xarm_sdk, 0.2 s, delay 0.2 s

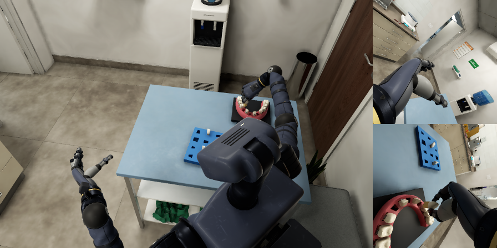R 506 -626 978, 32 -14 -94, 21 98 -7, 9, tips 15 29 124, 16 62 126, 6 45 63, -10 42 56, -22 41 51. L 510 217 1228, 58 -81 -5, -81 -58 5, 96, tips 15 12 123, 21 -106 124, 4 -106 125, -13 -107 122, -28 -104 102. Base. Camera -101 321 1997, 50 -43 -75, -64 -77 1
right.set_servo_cartesian([506.4, -625.8, 978.0, -175.6, 20.0, 169.6])
right.set_gripper_position(81)
right.move_thumb(15.2, 29.4, 123.8)
right.move_index(16.3, 61.6, 125.6)
right.move_middle(6.1, 45.4, 62.9)
right.move_ring(-10.4, 42.5, 55.8)
right.move_little(-21.8, 41.5, 51.0)
left.set_servo_cartesian([510.3, 217.1, 1228.4, 135.8, -86.0, -10.3])
left.set_gripper_position(850)
left.move_thumb(15.1, 12.0, 123.1)
left.move_index(21.1, -105.6, 124.2)
left.move_middle(4.0, -106.2, 125.3)
left.move_ring(-12.6, -106.9, 121.5)
left.move_little(-28.1, -104.4, 102.2)
base.move(0.0, 0.0, 0.0)

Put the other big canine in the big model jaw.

right.set_servo_cartesian([506.6, -623.6, 950.1, -177.0, 20.0, 169.1])
right.set_gripper_position(0)
right.move_thumb(17.5, 46.6, 118.7)
right.move_index(18.7, 43.5, 119.1)
right.move_middle(6.0, 45.4, 62.8)
right.move_ring(-10.6, 42.7, 55.5)
right.move_little(-21.4, 41.5, 51.0)
base.move(0.1, 0.0, 0.0)
